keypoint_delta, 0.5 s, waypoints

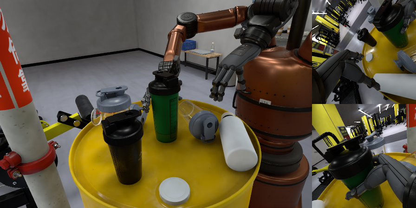R 5 260 563, 34 31 -89, -93 -2 -36, 81, tips 14 -20 98, 18 90 104, 3 90 106, -11 90 102. L 172 193 467, 0 100 0, 88 0 47, 81, tips 13 10 103, 18 -89 104, 3 -89 105, -11 -90 102. Camera 1251, -2 43 90, 100 6 0

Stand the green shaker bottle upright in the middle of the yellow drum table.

R491488525t499490491i500511493m500512492r500513493
